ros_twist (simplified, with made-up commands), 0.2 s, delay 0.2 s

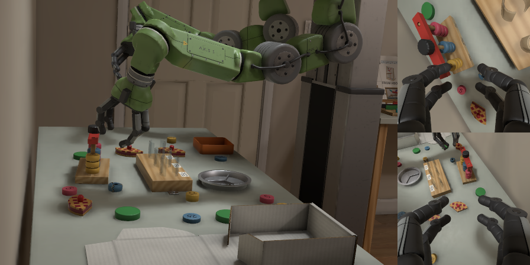R 468 -245 236, 29 67 -68, 92 -40 0, 48, tips 18 -32 146, 18 32 147, -18 32 147, -18 -32 147. L 562 131 131, 23 -35 -91, -72 56 -40, 43, tips 19 30 146, 18 -29 147, -18 -29 146, -18 29 146. Base. Camera 778 1387 418, -31 -93 -21, -95 30 7

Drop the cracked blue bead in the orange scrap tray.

right_twist: {linear: {x: -0.016, y: -0.027, z: 0.014}, angular: {x: -0.03, y: 0.00, z: -0.04}}
right_gripper: {position: 0.048}
right_thumb: {thumb_x: 0.000, thumb_y: 0.000, thumb_z: 0.000}
right_index: {index_x: 0.000, index_y: 0.000, index_z: 0.000}
right_middle: {middle_x: 0.000, middle_y: 0.000, middle_z: 0.000}
right_ring: {ring_x: 0.000, ring_y: 0.000, ring_z: 0.000}
left_twist: {linear: {x: 0.018, y: 0.035, z: -0.082}, angular: {x: -0.66, y: 0.53, z: 1.43}}
left_gripper: {position: 0.043}
left_thumb: {thumb_x: 0.000, thumb_y: 0.000, thumb_z: 0.000}
left_index: {index_x: 0.000, index_y: 0.000, index_z: 0.000}
left_middle: {middle_x: 0.000, middle_y: 0.000, middle_z: 0.000}
left_ring: {ring_x: 0.000, ring_y: 0.000, ring_z: 0.000}
cmd_vel: {linear: {x: 0.000, y: 0.000}, angular: {z: 0.00}}
